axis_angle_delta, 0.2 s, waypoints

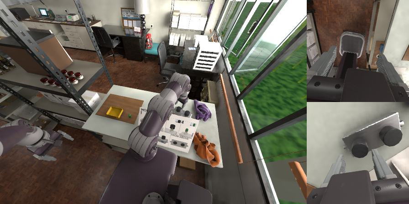R -54 -673 126, 0 1 -100, -90 44 0, 62. L 459 -35 313, 0 0 -100, 0 -100 0, 94. Base. Head -69 52. Camera -32 -75 874, 22 -58 -79, -93 -36 0

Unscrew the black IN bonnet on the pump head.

right position: 0.0 -0.1 -0.6; rotation: -0.31 -0.22 -0.92 1.0
left position: 0.0 0.0 0.0
base: 0.0 0.0 0.0
head: 0.1 -0.1
